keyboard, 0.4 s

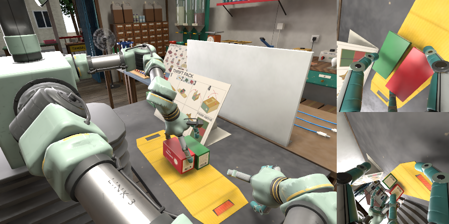R 225 456 426, -9 63 77, -82 39 -42, 108, tips 0 -62 146, 54 31 146, -53 31 146. L 53 435 614, 35 91 23, 5 23 -97, 123, tips 0 81 146, 39 -23 153, -70 -42 146. Base. Camera 532, -2 44 90, 100 4 0

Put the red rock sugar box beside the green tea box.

L> d3 f14 w2 thumb -2 25 -6 index 2 -1 0 middle -23 -30 -6
